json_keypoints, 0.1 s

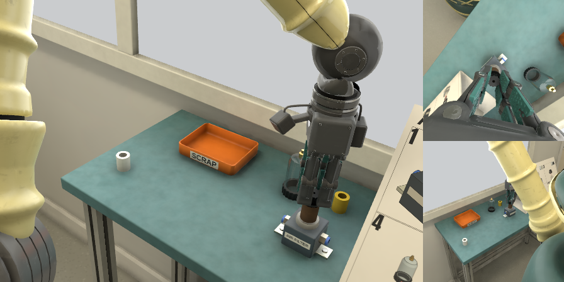R 330 -617 915, 0 0 -100, 99 -16 0, 20. Camera -217 -425 1353, 84 -4 -54, -1 -100 5
{"arm": {"points": [329.8, -617.2, 1035.4, 310.1, -614.3, 915.4, 349.6, -620.6, 915.4]}}

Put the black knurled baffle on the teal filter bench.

{"arm": {"points": [329.9, -616.7, 1038.9, 319.6, -616.6, 918.9, 339.6, -615.3, 918.9]}}
